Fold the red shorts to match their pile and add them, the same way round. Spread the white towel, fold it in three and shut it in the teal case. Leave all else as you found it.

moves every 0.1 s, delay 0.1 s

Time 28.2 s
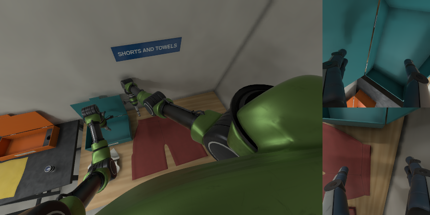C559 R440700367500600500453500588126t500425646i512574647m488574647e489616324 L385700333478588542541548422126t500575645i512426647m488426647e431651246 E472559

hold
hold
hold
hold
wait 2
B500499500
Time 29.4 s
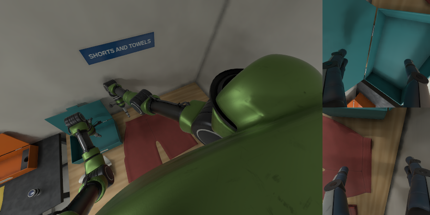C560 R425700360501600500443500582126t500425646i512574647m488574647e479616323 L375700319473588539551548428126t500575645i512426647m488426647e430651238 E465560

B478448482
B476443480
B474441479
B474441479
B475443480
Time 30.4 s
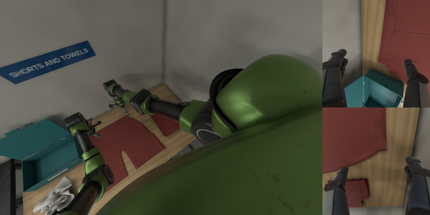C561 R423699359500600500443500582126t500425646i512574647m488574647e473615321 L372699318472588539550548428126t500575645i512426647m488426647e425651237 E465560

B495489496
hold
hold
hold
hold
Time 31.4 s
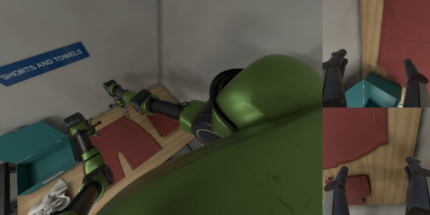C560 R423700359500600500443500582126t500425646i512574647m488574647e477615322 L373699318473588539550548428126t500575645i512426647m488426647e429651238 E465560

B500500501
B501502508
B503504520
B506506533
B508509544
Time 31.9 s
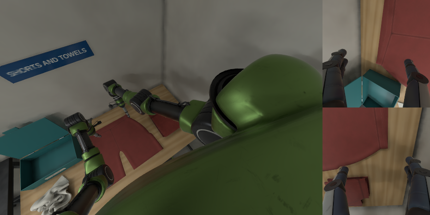C560 R423700359500600500443500582126t500425646i512574647m488574647e478615322 L373699318472588539550548428126t500575645i512426647m488426647e429651239 E465560

B509511555
B510513564
B511514570
B511515573
B511515575
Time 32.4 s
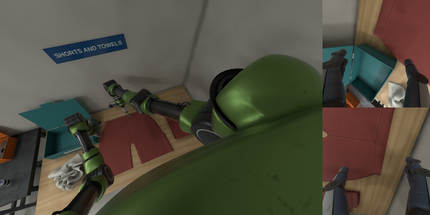C561 R424700359500600500443500582126t500425646i512574647m488574647e482615323 L374699318473588539550548428126t500575645i512426647m488426647e431651240 E465560

B511515574
B511514570
B510513563
B509511555
B507509545
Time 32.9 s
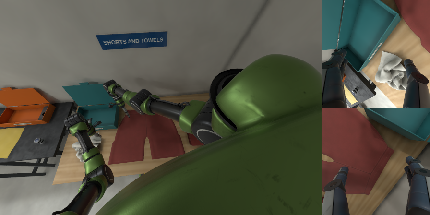C560 R424700359500600500443500582126t500425646i512574647m488574647e481615323 L374699318473588539550548428126t500575645i512426647m488426647e431651239 E465560

B505506534
B503504521
hold
hold
hold
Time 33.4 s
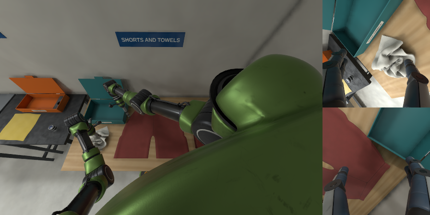C560 R424700359500600500443500582126t500425646i512574647m488574647e478615323 L374699318473588539550548428126t500575645i512426647m488426647e430651238 E465560

hold
hold
hold
R502499499500503500500t500501500i500499500m500499500 L501501497500499499500t500499500i500501500m500501500
R504498501500507500500t500505502i500496501m500496501 L503503496500498499500t500498500
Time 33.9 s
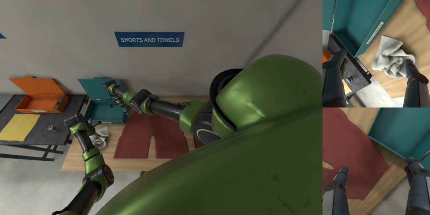C560 R424700359500600500443500582126t500425646i512574647m488574647e478615322 L374699318473588539550548428126t500575645i512426647m488426647e430651238 E465560

R506499503500511500500t500502500i500498500m500498500 L505505494500496498500t500494502i500504502m500504502
R507499505500514500500t500506502i500496501m500496501 L506507493500495498500t500497500i500503500m500503500
R507499506500517500500t500501499i500498499m500498499 L507509491500494497500t500494502i500505502m500505502
R508500507500520500500t500504501i500497501m500497501 L507510489500493497500t500487504i500511503m500511503
R508500507500522500500t500514503i500489503m500489503 L508512487499492496500t500498499i500503499m500503499
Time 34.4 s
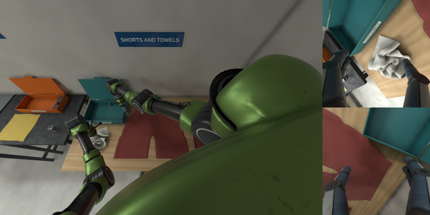C560 R425700361501600500458500591121t500430647i512569647m488569647e480617323 L375702315473589537556546431121t500569647i512431648m488431648e430652236 E465560

R508501508500523501500t500502499i500497499m500497499 L508512486499492496500i500500498m500500498
R508502508500523501500t500499498 L509514485499491496500t500504496i500498497m500498497
R508502509500524501500t500496497i500502498m500502498 L510514485499490496500t500499499i500501499m500501499
R508503508500524500500t500501499i500498499m500498499 L511514485499490495500t500496500i500504500m500504500
R508503508500524500500t500503500i500496500m500496500 L511514485499490495500t500496501i500503501m500503501
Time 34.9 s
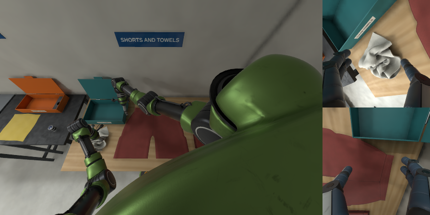C560 R428701365500600500489500599113t500434646i512564647m488564647e486622324 L378708310474591533567542438113t500566646i512435647m488435647e432653233 E465560

R508504507500524500500t500504500i500496500m500496500 L511514484499490495500t500485502i500511502m500511502
R508505507500524500500t500504500i500496500m500496500 L511513484499490495500t500496500i500504500m500504500
R507505508500524500500t500504500i500496500m500496500 L512513483498490495500t500498499i500502499m500502499
R507505508500524500500t500504500i500496500m500496500 L513513483498490495500t500500498i500500498m500500498
R507505508500524501500t500504500i500495500m500495500 L513513483498490495500t500498499i500502499m500502499
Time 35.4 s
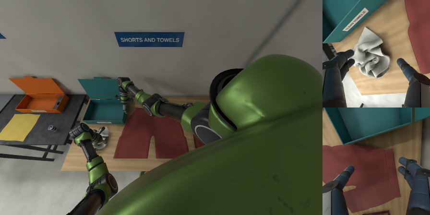C560 R430703369501600499523500597101t500440646i512558647m488558647e491626324 L382714304476593528578535448099t500558646i512442647m488442647e435654229 E465560

R507506507501524501500t500504500i500495500m500495500 L513513483498490495500t500496500i500504500m500504500
R507507507501524501500t500504500i500495500m500495500 L513513483498490495500t500495500i500505500m500505500
R507507507500524500500t500504500i500495500m500495500 L513512483498490495500t500495500i500505500m500505500
R507508508500524500500t500504500i500495500m500495500 L514512483497490494500t500495500i500505500m500505500
R507508507500525500500t500504500i500495500m500495500 L514512483497490494500t500495500i500505500m500505500
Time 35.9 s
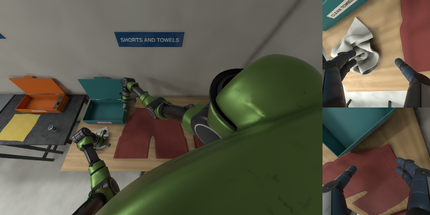C560 R432706372500600500554500584088t500446646i512551647m488551647e497632323 L388719297479595522587528459087t500552645i512448647m488448647e437655225 E465560

R506508507501525500500t500504500i500495500m500495500 L514511483497490494500t500495500i500505500m500505500
R506508507501524501500t500504500i500495500m500495500 L515511483497490495500t500495500i500505500m500505500
R506509506500524501500t500504500i500495500m500495500 L516511483497490495500t500496500i500505500m500505500
R507509506500524501500t500504500i500495500m500495500 L516510483497490495500t500495500i500505500m500505500
R507511506500524500500t500504500i500495500m500495500 L516510483497490494500t500496500i500505500m500505500
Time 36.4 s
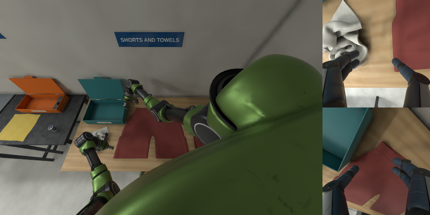C560 R434709375500600500577500564077t500451646i512545647m488545647e502636320 L393724291484597515593520469074t500545645i512454647m488454647e440656221 E465560

R506513507501524500500t500504500i500495500m500495500 L516510482497490494500t500495500i500505500m500505500
R506517506501524500500t500504500i500496500m500496500 L516510483496490494500t500496500i500505500m500505500
R505520507501524500500t500504500i500495500m500495500 L516509482496490494500t500495500i500505500m500505500
R506523506500524500500t500505500i500496500m500496500 L517509483496490494500t500496500i500505500m500505500
R506525506500524500500t500505500i500495500m500495500 L517508483496490494500t500495500i500505500m500505500
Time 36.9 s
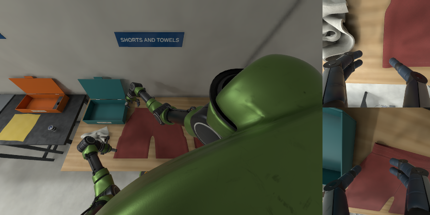C560 R437716378500600500595500531063t500457646i512537647m488537647e505639318 L400728283491599508598511483060t500538646i512462647m488462647e443657217 E465560

R506526505501523500500t500505500i500496500m500496500 L516507485496491495500t500496500i500505500m500505500
R505526505501523501500t500505500i500495500m500495500 L515507485497492495500t500492499i500506500m500506500
R505525504501521501500t500505500 L513505487497493496500t500483496i500513498m500513498
R504522504501518500500t500505500i500497500m500497500 L512505489497493496500t500498500i500502500m500502500
R504519503501515500500t500504499i500497499m500497499 L510504491498494497500t500496499i500505499m500505499
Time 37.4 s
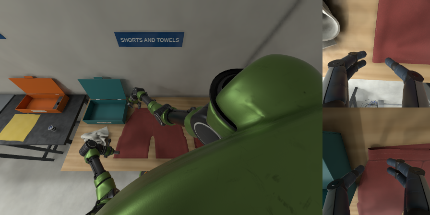C560 R439727381500600499600500500050t500465646i512532647m488532647e506640317 L406731277497600502600503495036t500525644i512472646m488472646e446657214 E465560

R503515502501512500500t500510498i500492499m500492499 L509503492498495497500t500507502i500497501m500497501
R502509501t500501500i500499500m500499500
R501504500500504500500t500500501
Rt500497501
Rt500499500
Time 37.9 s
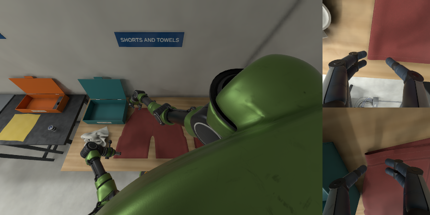C560 R439732382500600500599500486042t500469646i512529646m488529646e505639317 L408732275500600500600500500043t500531645i512470647m488470647e447657212 E465560

Ri500501500m500501500 L501500499
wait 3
R501498498 L501499499
hold
hold
R501499499 L501499499
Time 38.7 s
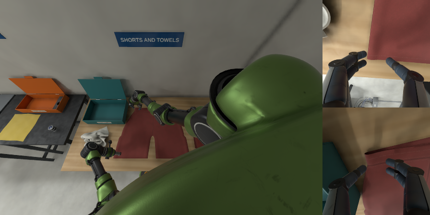C560 R439732381500600500599500486044t500469645i512530646m488530646e505640317 L408732275500600500600500500044t500531645i512470647m488470647e447657212 E465560

R501499499
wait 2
R500501500 L500502499
R498505500 L499505499
R496509501 L498510499
R495512501 L498513500
R495514501501500501500 L498514500
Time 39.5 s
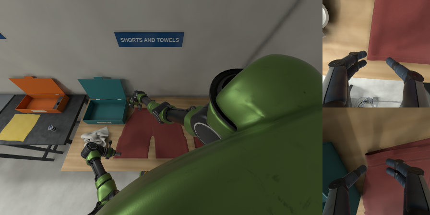C560 R438734382500600500599500486044t500469645i512530646m488530646e503638319 L408734275500600500600500500044t500531645i512470647m488470647e447657212 E465560

R498513500 L499514500
R500510499 L500515499
R502506499 L501514499
L501510499
hold
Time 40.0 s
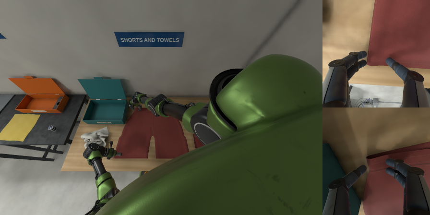C560 R437739382499600500599501486044t500469645i512530646m488530646e498629326 L408740275500600500600500500044t500531645i512470647m488470647e445657214 E465560

R502498498
hold
hold
hold
hold
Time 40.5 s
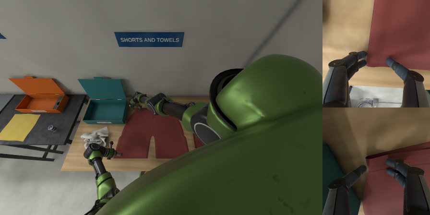C560 R438739382499600500599501486044t500469645i512530646m488530646e497628327 L408741275500600500600500500044t500531645i512470647m488470647e445657214 E465560

Re501503498
Re506513492 L500499500
Re510523486 Le500507500
Re512529484 Le501510499
Re511529485 Le502512498
Re509525489 Le501513498
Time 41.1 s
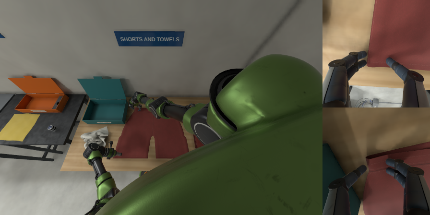C560 R438738382499600500599501486044t500469645i512530646m488530646e500633323 L408740275500600500600500500044t500531645i512470647m488470647e445657214 E465560

Re506519492 L501500499
R501499499
hold
hold
hold
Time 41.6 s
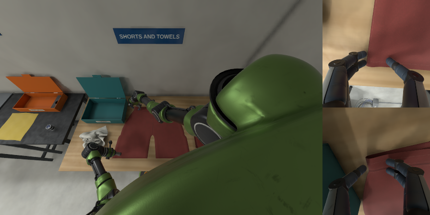C560 R438734382499600500599501486044t500469645i512530646m488530646e503637320 L408736275500600500600500500044t500531645i512470647m488470647e446657213 E465560

R501501499 L500501499
R501504499500500499500
R501506499e493493508 L500502500
R500507499e492491510 L500503500
R500507499 L500503500
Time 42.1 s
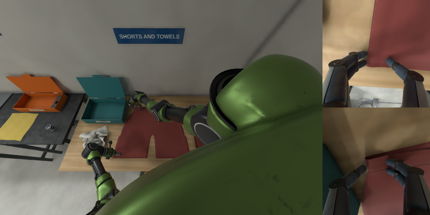C560 R438735382500600500599500486044t500469645i512530646m488530646e502636321 L407737275500600500600500500044t500531645i512470647m488470647e446657213 E465560

R500506499 L500503499
hold
R501503498
hold
hold
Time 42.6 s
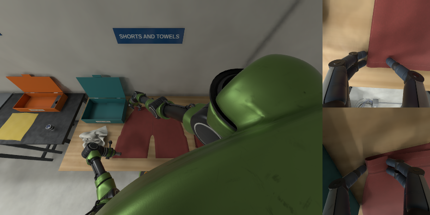C560 R437737383501600500599499486044t500469645i512530646m488530646e498632324 L407737276501600500600499500044t500531645i512470647m488470647e445657214 E465560

hold
R503502498t500503500i500497501m500497501 L501502500t500497500i500502500m500502500
R504502498t500509498i500494499m500494499 L502502500t500492499i500506499m500506499
R505502498t500520494i500485497m500485497 L503501500t500481494i500515496m500515496
R505501498t500529488i500476493m500477493 L504501499t500471489i500522493m500522493
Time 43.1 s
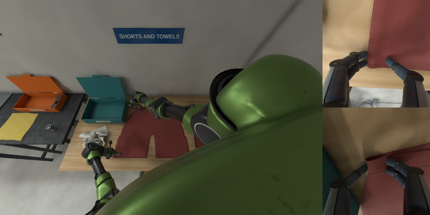C560 R437737383501600500599499486037t500474645i512528646m488528646e499632324 L407737276501600500600499500037t500528645i512474646m488474646e445657214 E465560

R504501498t500526489i500477493m500477493 L504501499t500473488i500522492m500522492
R504500498t500518492i500482494m500482494 L504500499t500482493i500516495m500516495
R504498498t500507499i500490498m500490498 L504499499t500493499i500508499m500509499
R505498498t500504501i500494500m500493500 L504499499t500498502i500504501m500505501
R505499498t500503501m500494500 L504499499
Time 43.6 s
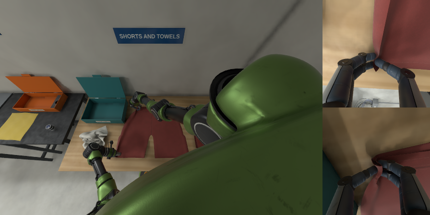C560 R439737382500600500599500486000t500495638i512511643m488511643e502635322 L409737275500600500600500500000t500506638i512491642m488491643e446657213 E465560

R505500498t500505499i500493498m500493498 L504500499t500498501i500504500
R505500498t500505499i500493498m500493498 L504500500
R505500499t500507498i500492498m500492497 L504500500t500496499i500505499m500506498
R505500499t500510496i500490496m500489496 L504500500t500492497i500508497m500509497
R505501498499500500500t500514493i500486494m500485494 L504500499t500489496i500511496m500511496
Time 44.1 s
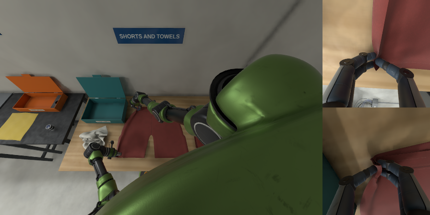C560 R440737382500600500599500486000t500494640i512510644m488510644e503637320 L410737275500600500600500500000t500506640i512492644m488491644e447657212 E465560

R506501498t500517491i500484492m500483492 L504500499t500483491i500516493m500516493
Rt500518490i500483492m500482491 L505500499t500482490i500517492m500518492
R506501498 Li500517492
L504500499t500482490
R504500499 Lt500482489i500517492m500518491
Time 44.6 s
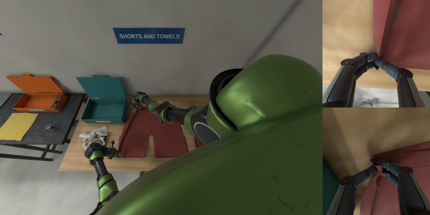C560 R442737382500600500599500486000t500495640i512509644m488510644e504638320 L412737275500600500600500500000t500505641i512493644m488492644e448657212 E465560

R503500499 L503501499
hold
hold
hold
R503498499 L502495499502500500500
R503495499501500500500 L503490499504500500500
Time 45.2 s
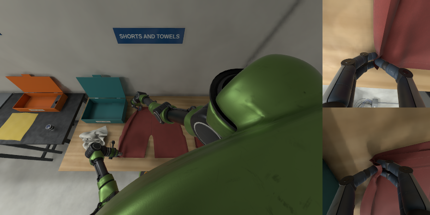C560 R442737382500600500599500486000t500495640i512509644m488510644e505638319 L412737275500600500600500500000t500505641i512493644m488492644e448657211 E465560

R504491499 L504485499506500500500
R504489499502500500500 L505481499507500501500
R504486499502500501500i500483492 L507479498507500501500
R506485499502500501500 L509476498508500501500
R506484499502499501500 L511474498509500501500
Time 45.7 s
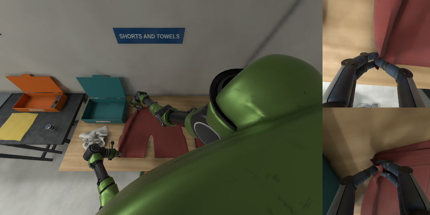C560 R443734381500600501599500486000t500495640i512509644m488510644e508642315 L414732275499600507600501500000t500505641i512494644m488493644e452657207 E465560

R508483499502499501500 L513472498510500501500
R509482499503499502500 L516470498511500501500
R511481499503499502500 L518469498511500502500
R513480499503499502500 L522467498512500502500
R515479499503498503500m500482492 L525466498512500503500
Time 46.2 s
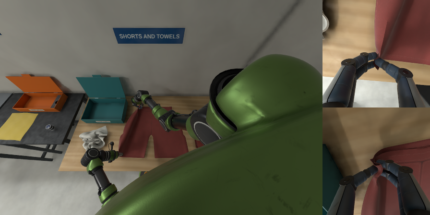C560 R446727381498600505599503487000t500495640i512509644m488509644e513646309 L419720275498598521600502500000t500505641i512494644m488493644e459656198 E465560

R518479499503498503500 L530465498513500503500
R520479499503497503500 L533464498513499504500
R522478499503497504500t500518490 L537465498513499504500
R524479499503497504500 L540466497512499504500
R526481499503497504500 L543468497511499504500
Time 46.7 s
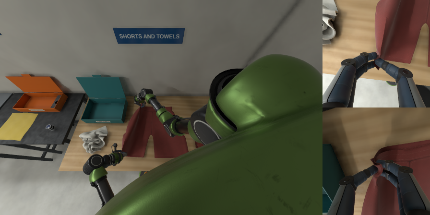C560 R453719381493599509599507491000t500495640i512509644m488509645e520651303 L430706275493593537600507502000t500505641i512494644m488493644e468651184 E465560

R527482499503497504500m500482491 L546470498511498504500
R528484499502496505500 L548473498510498504500
R529485499502496505500 L549476498509498505500
R529487500502496505500 L549479498508498505500
R528489499502496505500 L549482498507498504500
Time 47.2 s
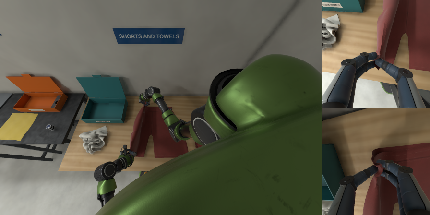C560 R463712382486598512599514496000t500495640i512509644m488509645e527654297 L448695275485586549599514506000t500505641i512494644m488493644e460643163 E465560

R527491499502496505500 L549485498506498504500
R528492499501496505500 L550487499505498504500
R529493500501496505500 L552490499505498504500
R532495500501496505500 L555492499504498504500
R533497500501496505500 L558494499502498504500
